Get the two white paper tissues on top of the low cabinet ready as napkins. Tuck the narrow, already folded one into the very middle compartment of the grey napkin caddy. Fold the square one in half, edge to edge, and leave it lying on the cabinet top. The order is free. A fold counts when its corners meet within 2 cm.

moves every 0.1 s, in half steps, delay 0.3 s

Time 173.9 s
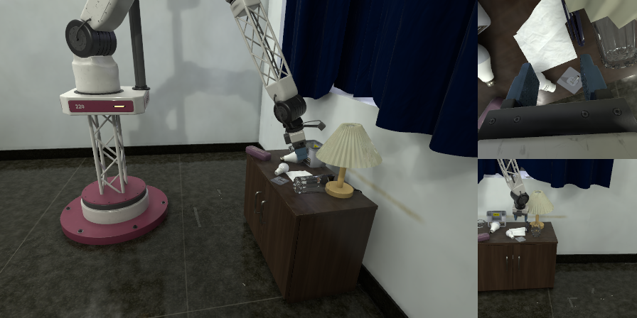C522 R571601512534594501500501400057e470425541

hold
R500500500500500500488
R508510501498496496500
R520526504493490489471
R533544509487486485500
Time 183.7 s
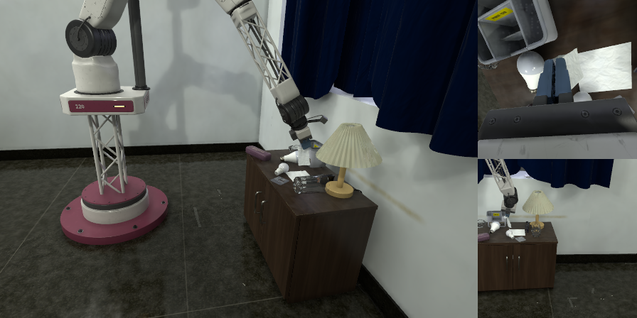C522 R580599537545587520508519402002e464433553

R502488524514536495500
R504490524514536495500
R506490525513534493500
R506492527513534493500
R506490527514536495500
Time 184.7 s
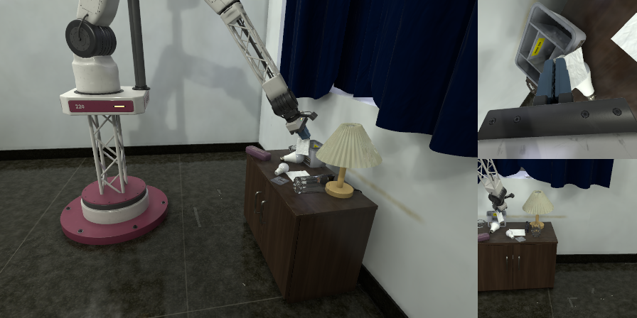C522 R582593549562578506451545425002e451436566

R503494512508518497500
R502498506504510498500
hold
R500500500
hold
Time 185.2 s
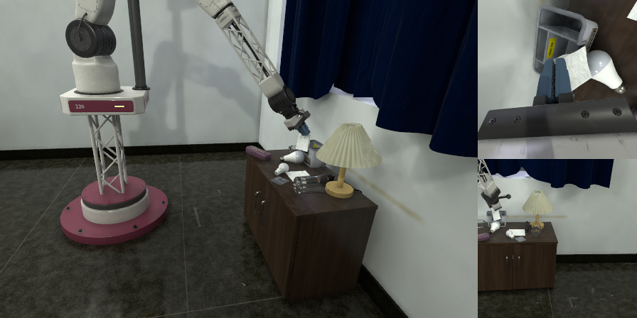C522 R583591554565576498437553443002e444440571

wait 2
R520498506500502500500
R539498511500504500500
R549498514500504500500
R551498514500506500500
R549500512500512500500
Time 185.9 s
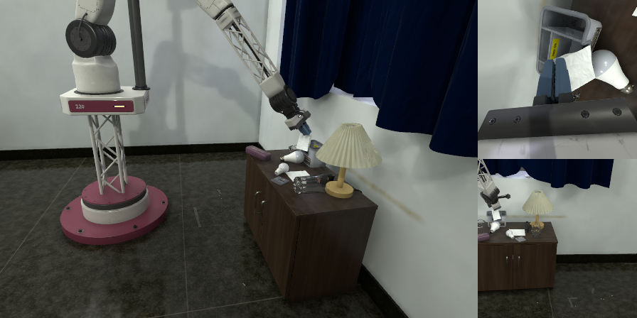C522 R587591556565576497436553444002e447440572

R543502509500520500500
R540508507500526500500
R532516506498528502500e506548523
R516530503498526504500e503552518
R502538498496520506500e505544512
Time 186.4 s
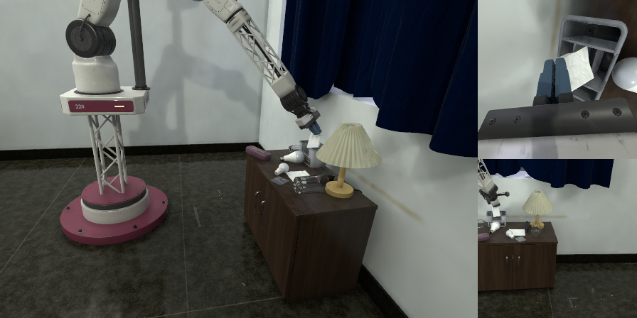C522 R599592558564576488429553454002e455445576

R490540497495514510500e516524507
R482536497493510514500e524506506
R480530494493508516500e526496504
R478530494495506514500e522498502
R486518495497504508500e512498501
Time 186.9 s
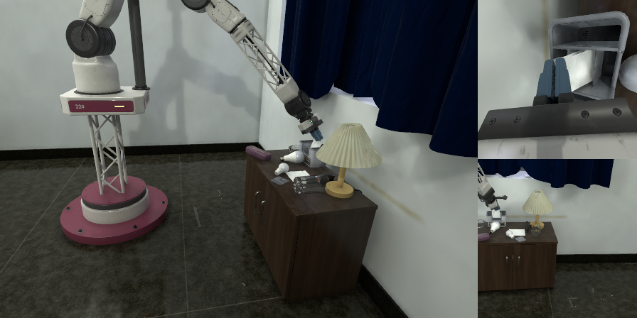C522 R600601558555579475418546465002e458454579

Re506498500
R500500500500500502500
hold
R500500500
R498502500
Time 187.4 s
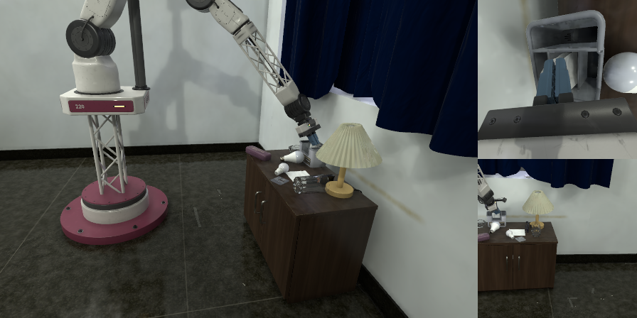C522 R597605557549582471414539466002e462453579

R494506498
R490512497500500500511
hold
hold
hold
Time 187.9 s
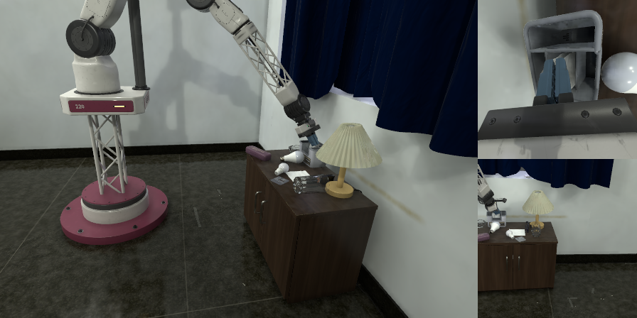C522 R595606557549582471414539466002e461454579

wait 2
R498498500
R492482497
R484466495
R479456490e472462496
R469454486500500500513
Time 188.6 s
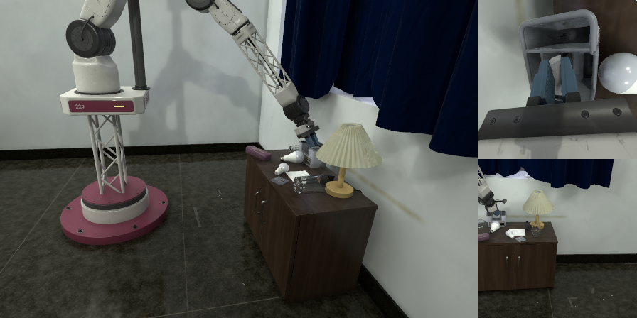C522 R595606557549582471414539466013e461452579

R454458474
R439468463502500500522
R437484453508496505500
R443500452514494507511
R465508465514494507500e529450462
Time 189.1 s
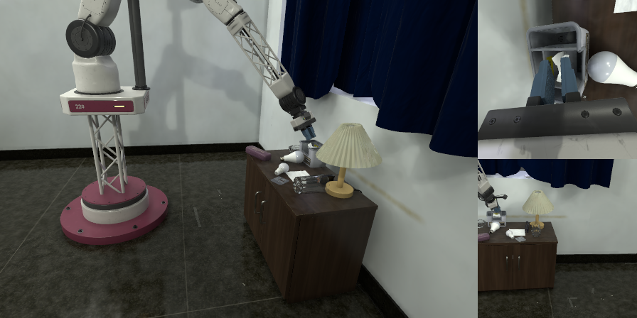C522 R586595552549582472415539466023e451441576

R483510481510496505500e530470474
R493508487508496505500e529478482
R493510487506498504500e531480482
R495508490506498502500
R493508491506498502500
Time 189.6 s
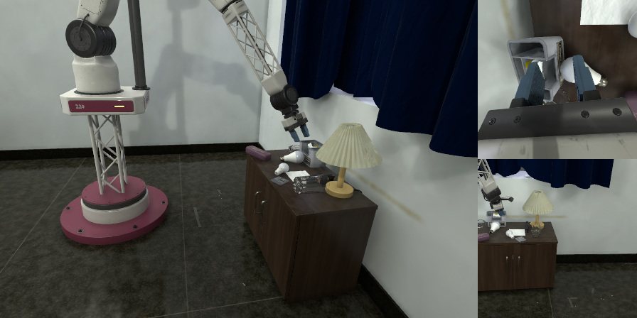C522 R576595544547587482414539466041e456430568

R493506489506498502500
R495506488506496502500
R495508488506496502500
R491510489506498502507
R495506492506498502500
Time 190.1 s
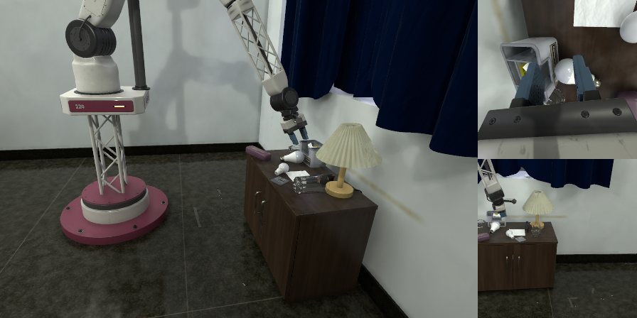C522 R574597541545588487414538466041e463425564

R501502490504498502500
R503502490504498502500
R499504492
R492506495504498502500
R490506495504498502500
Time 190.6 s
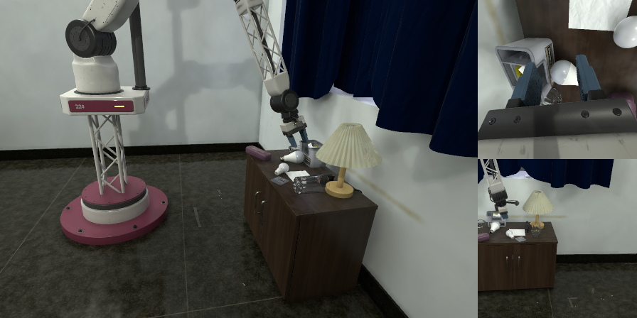C522 R573599538543590493414538466048e478417557

R490508493504498502500
R497504492504498500500
R498502494504498500500
R496504494504498502500
R494504494504498502500
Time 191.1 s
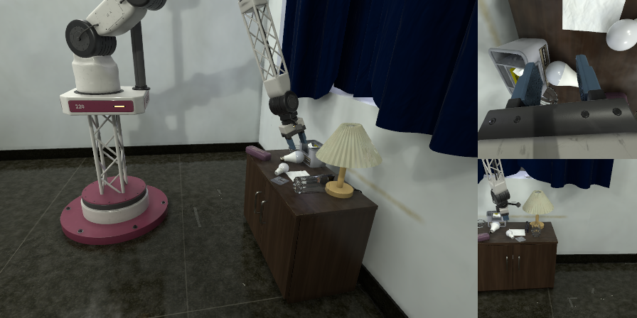C522 R571600536542591496414538465048e480416554

R492508493506498502500
R494506494
R497504492504498502500
R497504492504498502500
R494504494504498502500
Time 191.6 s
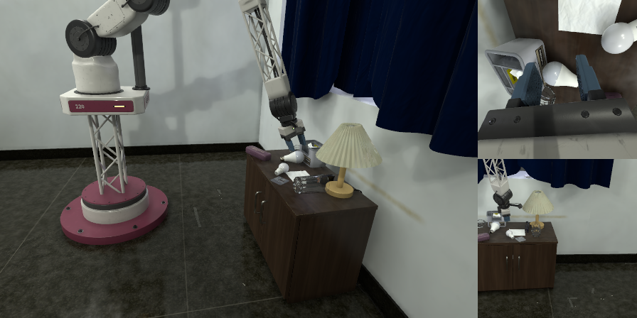C522 R569602534541591501414538465048e480417551

R489510487508496503506
R480520470516494507500
R473528462521492510500
R474524466519492509500
R482516477514492505500
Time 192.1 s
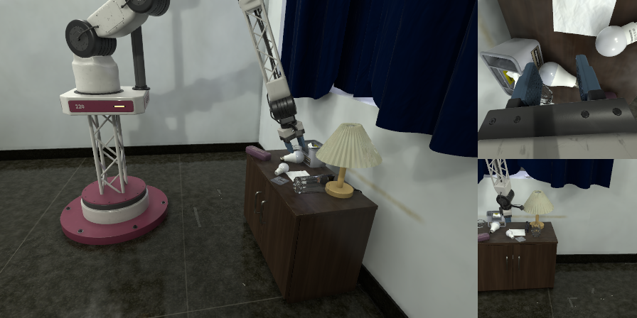C522 R567604531538592507414538465048e480419546

R491506485506496502500
hold
hold
hold
hold
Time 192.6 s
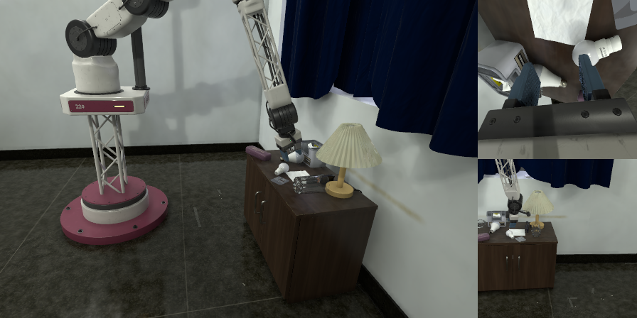C522 R563608525532593520414537465054e480422538

R500500500
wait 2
R508512495498504506494
R515522489493508512485
R517528487491510517500
R519528487491510517500
R521530486491510519491
R521534484488512521500
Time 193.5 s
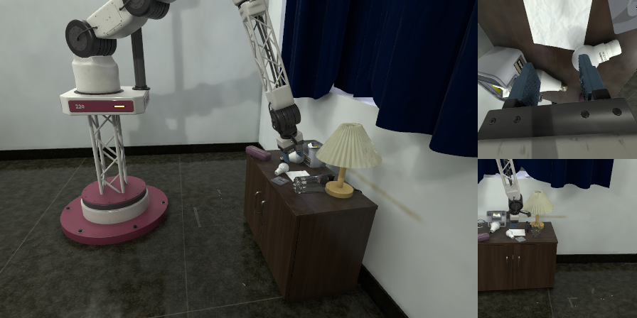C522 R564611523527595516411531467045e482426539

R523536482486514521495
R517538483489512519500
R515536487493508517497
R511536493495506514500
R508532497495506512500
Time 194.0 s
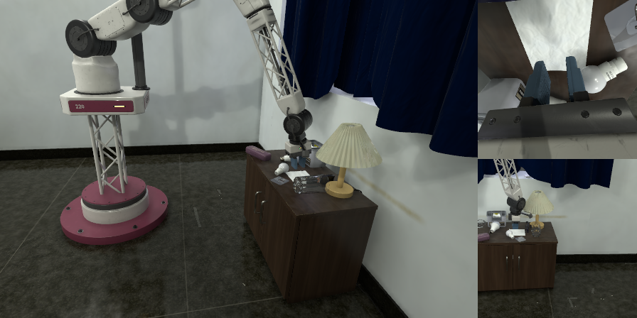C522 R570620519510599504404511475025e488438541

R504522498
hold
hold
hold
hold
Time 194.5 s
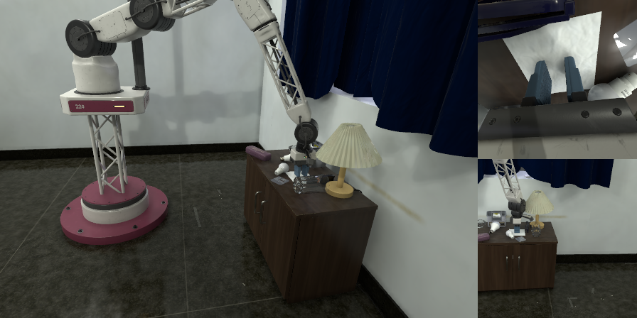C522 R573627517500600500402500480022e492446542

R500504500
hold
R500506500
R500504500
R498506500
R498506500500500500492
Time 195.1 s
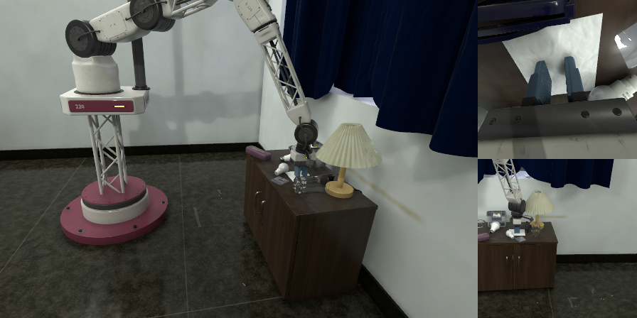C522 R573628517500600500402500479022e492446542

hold
hold
hold
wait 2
R500506502500500500493
R500506502500500500493
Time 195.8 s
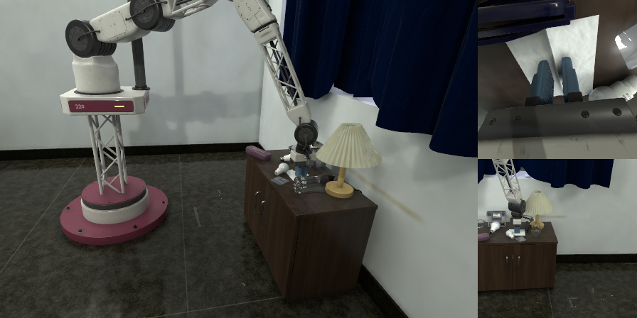C522 R572628517500600500402500479014e492446541

R500504500502500500495
hold
R500506500500500500500
hold
hold
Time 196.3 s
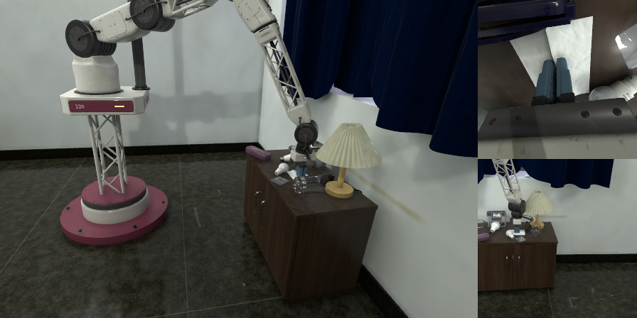C522 R573628517500600501402500479004e492446541

R498504500
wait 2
R504488502503500488500
R508476503506500474500
R512476503506500470500
R512484503506500472500
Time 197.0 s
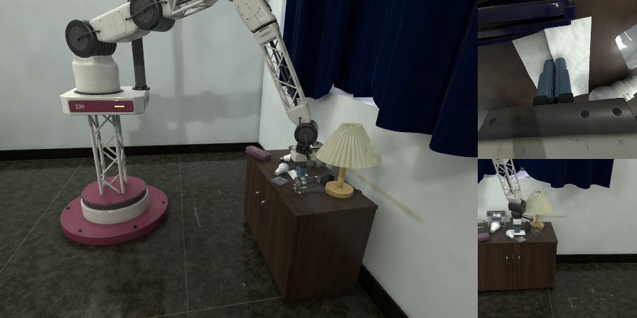C522 R573628518501600501402501479002e491445541

R512490503506500474500
R512490501504500478500
R512492501503500482500
R510494503503500484500
R510494503503500484500
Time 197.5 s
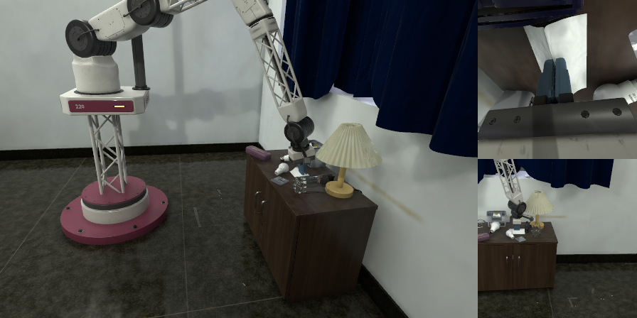C522 R576623518526596506406526480002e488439539

R510494503503500484500
R510492501503500482500
R512492503503500482500
R512492503503500482500e486506499
R514490503506498478500e480512498
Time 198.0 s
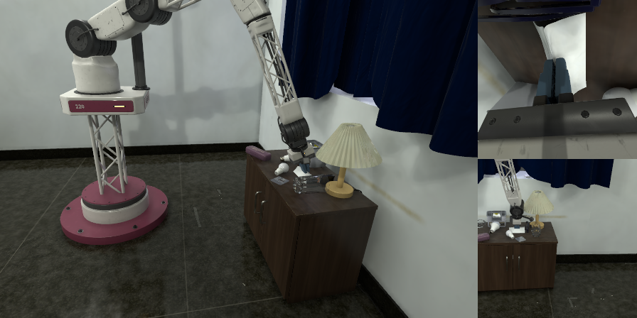C522 R578622519539592508410540481002e487438538

R516488503506500472500e474516498
R518488503506500468500e476518498
R520484504507500466500e480520496
R520484504507500466500
R518486503506500472500
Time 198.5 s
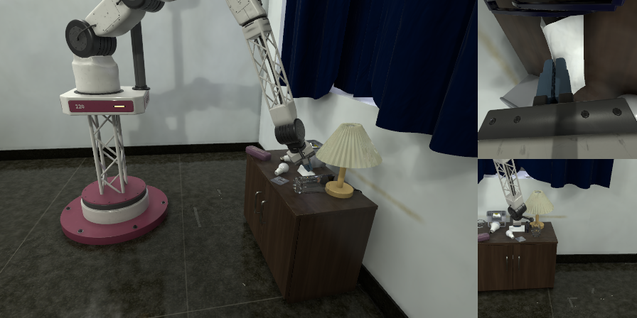C522 R582619520557581512420558483002e483441538

R510490501504500480500
R506494498503500488500
hold
hold
hold
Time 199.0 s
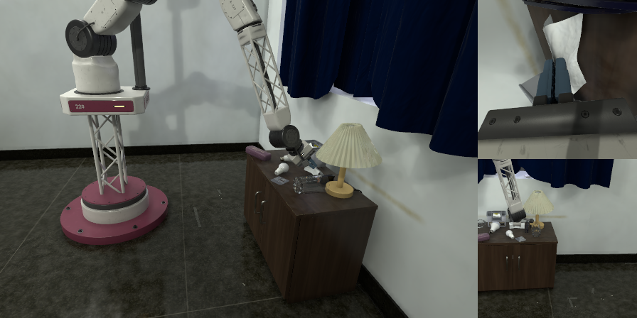C522 R586616520574565516437576486002e480445537

hold
hold
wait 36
R490514499500500502500
R480526498498500506500
R470530496497502510500
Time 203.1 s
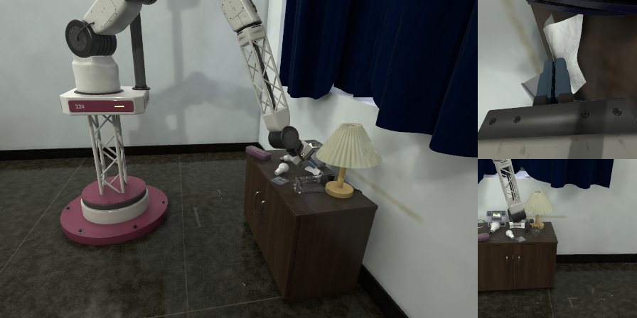C522 R586616520575564516437577487002e480445537

R467524491497502514500
R463524491496500522500
R462524493494500530500
R468522494494500532500
R476516494494500530500
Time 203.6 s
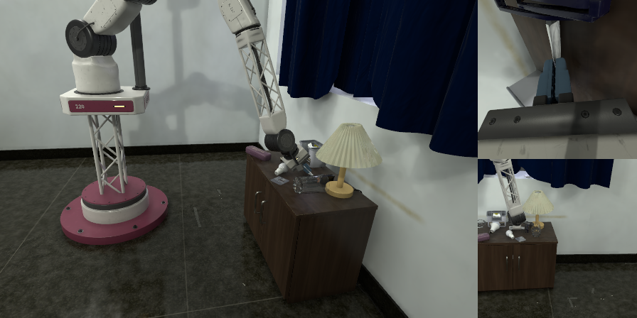C522 R578623519567573514429569485002e480446535

R486508497497500518500
hold
R500500500500500502500
hold
hold
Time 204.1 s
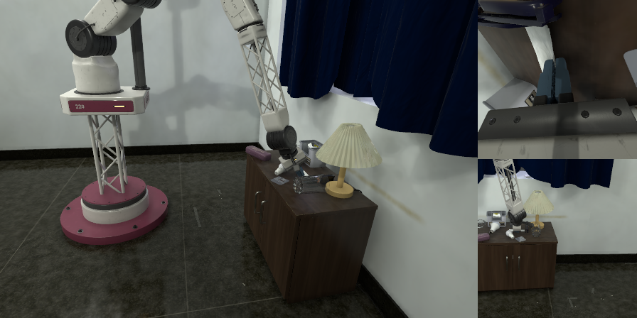C522 R573626518552585511417553483002e482443535

R500500500500500500512
hold
hold
hold
R498498500
R486486497
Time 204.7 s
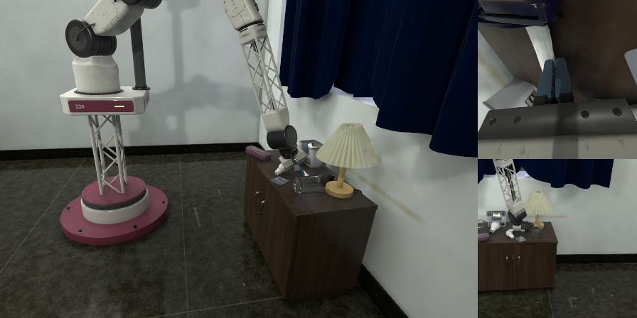C522 R573626518551585511417553483010e483443536

R476470496500500500506
R474450498
R475434506500498500511
R478426526500494504500
R482424547499490508512
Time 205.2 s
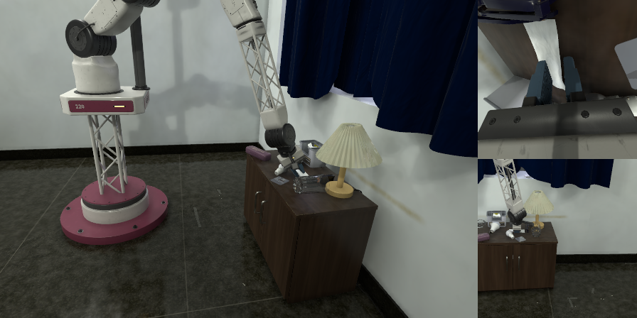C522 R570622517551585511417553483020e479437535

R487424563497486510500
R491424571497482510512
R492424578499482512500
R492426578499482514511
R494428576499482512500
